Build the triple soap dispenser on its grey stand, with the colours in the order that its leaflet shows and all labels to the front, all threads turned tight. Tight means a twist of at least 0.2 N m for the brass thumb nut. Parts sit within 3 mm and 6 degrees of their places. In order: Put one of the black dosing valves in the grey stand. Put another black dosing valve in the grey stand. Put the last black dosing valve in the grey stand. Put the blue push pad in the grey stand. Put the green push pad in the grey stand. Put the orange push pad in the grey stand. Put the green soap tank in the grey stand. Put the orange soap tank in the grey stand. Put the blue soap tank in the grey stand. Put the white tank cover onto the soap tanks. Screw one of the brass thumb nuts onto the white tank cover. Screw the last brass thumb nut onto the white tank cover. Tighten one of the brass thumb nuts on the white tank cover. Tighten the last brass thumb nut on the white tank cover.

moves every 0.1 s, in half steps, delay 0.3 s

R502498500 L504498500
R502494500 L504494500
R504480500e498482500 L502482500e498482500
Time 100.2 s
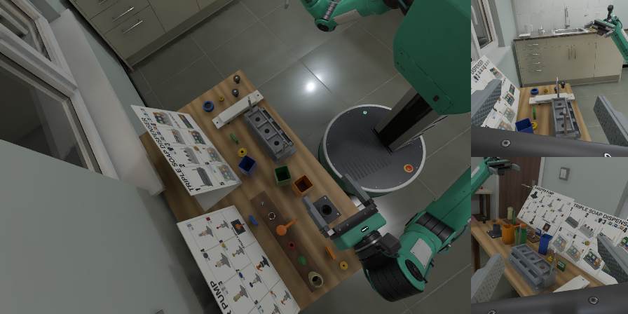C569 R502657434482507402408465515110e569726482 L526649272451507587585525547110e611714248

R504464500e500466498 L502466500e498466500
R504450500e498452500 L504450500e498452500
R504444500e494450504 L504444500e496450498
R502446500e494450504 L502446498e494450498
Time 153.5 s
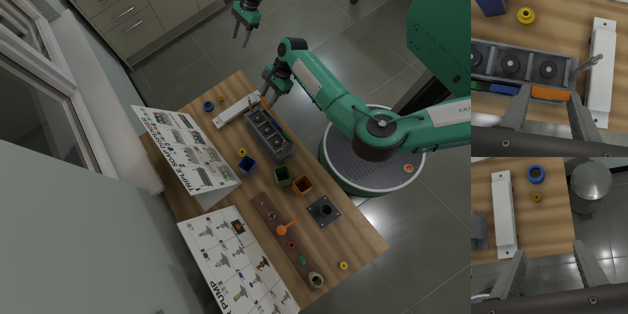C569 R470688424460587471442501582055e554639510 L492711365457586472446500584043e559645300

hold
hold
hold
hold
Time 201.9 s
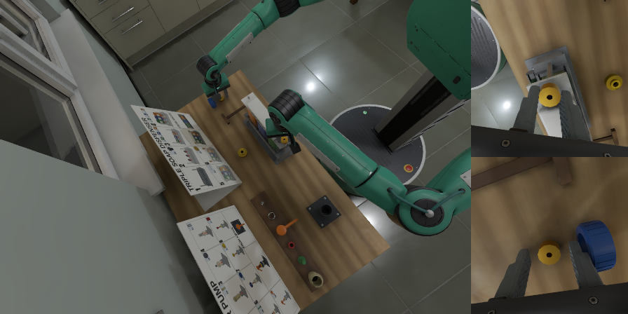C569 R442739395500600500410500456046e516667450 L507696322501600500400501494024e575651259

R502498500498500502460
R504498500500500500469
L502500500500500500500
R504492498
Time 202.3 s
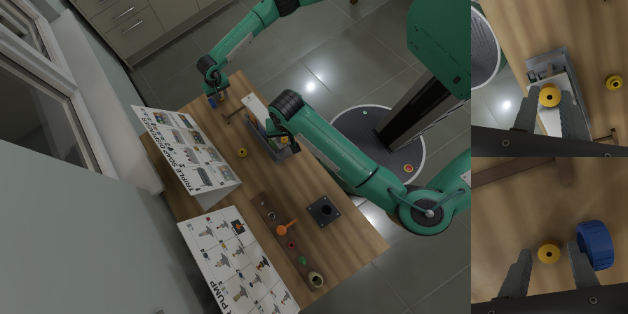C569 R442739395500600499411499455025e517667451 L507696322501600500400501494024e575651259

R511464493500496500500
R521432486500490500500e497486512
R532408477500484500500
R540398471500482500500
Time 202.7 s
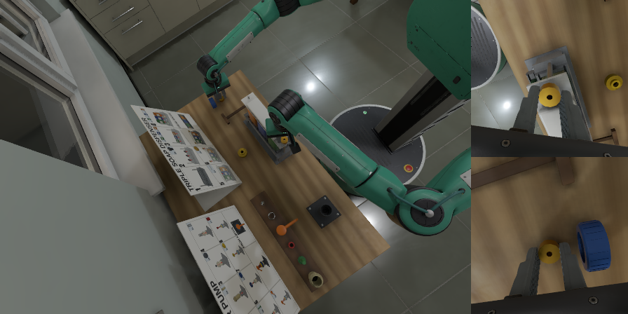C569 R442738395500600500411500455024e516666451 L507696322501600500400501494024e575651259

R543394466500480500500
R545396466500478498500
R549396464500476498500
R551400462500474498500
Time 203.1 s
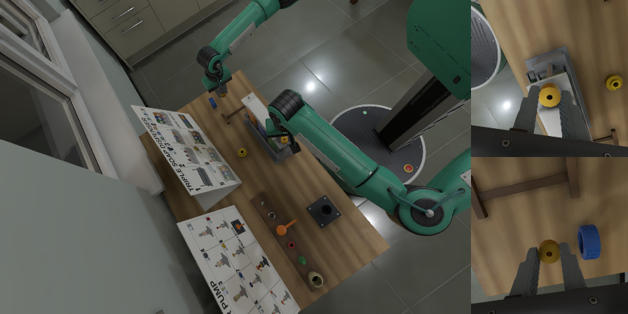C569 R449719390499600500417499445024e516661457 L507696322501600500400501494024e574651259

R559406455500470500500
R566418451500466500500
R574430444500462500500
R576448444500464498500
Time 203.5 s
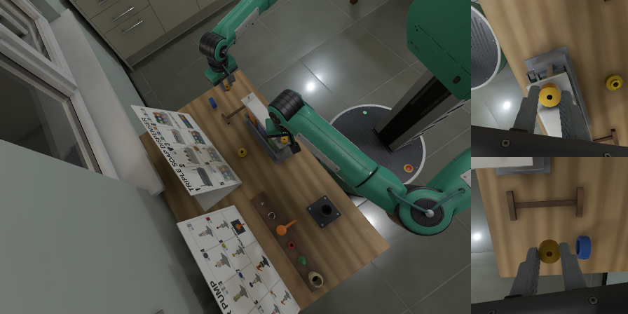C569 R459699383499600500428499431024e514654458 L507696322501600500400501494024e574651259

R564470451500468498500e488478481
R549492464500476498500e491482485
R526498480500486500500
hold
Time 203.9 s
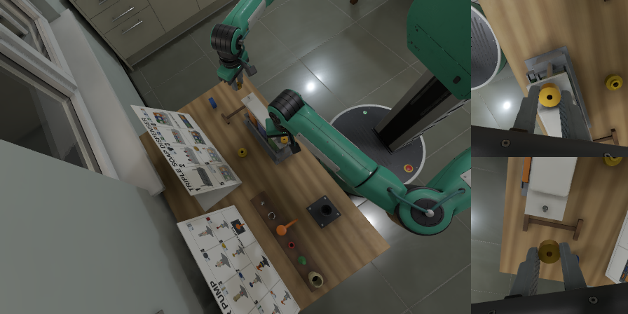C569 R474686372499600499448499414024e512650455 L507696322501600500400501494024e574651259

hold
R502498500
hold
hold
